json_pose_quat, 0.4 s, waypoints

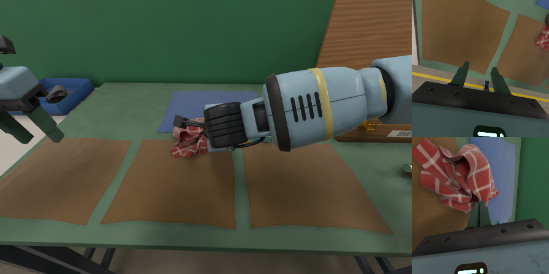R 615 -13 907, 74 11 -66, 65 9 75, 2. L 462 314 1019, 8 -2 -100, 3 -100 2, 50. Base. Head 0 42. Camera 225 0 1228, 74 0 -67, 0 -100 0
{"right": {"position": [0.615, -0.013, 0.907], "rotation": [0.269, 0.598, 0.687, 0.313], "gripper": 0.002}, "left": {"position": [0.462, 0.314, 1.019], "rotation": [0.010, 0.999, 0.014, 0.040], "gripper": 0.050}, "base": [0.000, 0.000, 0.000], "head": [0.000, 0.733]}

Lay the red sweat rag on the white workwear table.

{"right": {"position": [0.616, -0.030, 0.939], "rotation": [0.223, 0.636, 0.686, 0.275], "gripper": 0.003}, "head": [-0.003, 0.732]}
